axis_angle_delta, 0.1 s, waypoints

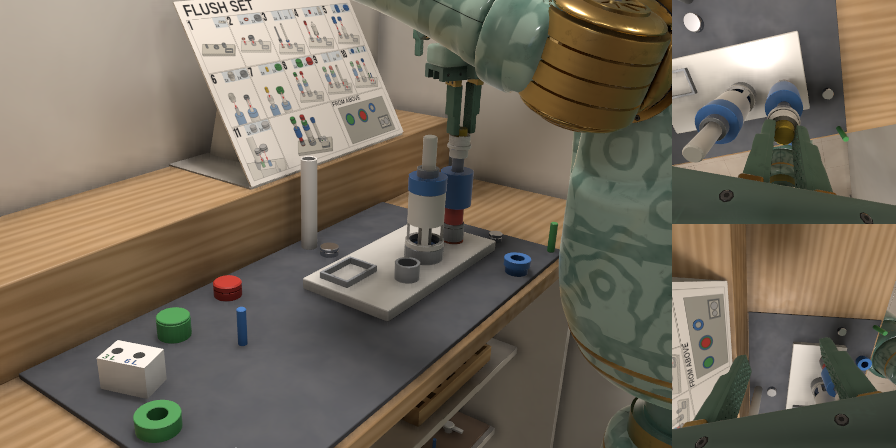R 560 -148 299, -1 0 -100, -88 -47 1, 68. L 405 -23 216, 0 0 -100, -26 -97 0, 18. Base. Camera -264 810 483, 70 -61 -38, -66 -75 1

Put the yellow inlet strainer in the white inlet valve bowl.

right position: 0.0 0.0 0.0
left position: 0.0 0.0 0.1; rotation: 0.23 0.32 0.92 0.5; gripper: 3.0
base: 0.0 0.0 0.0
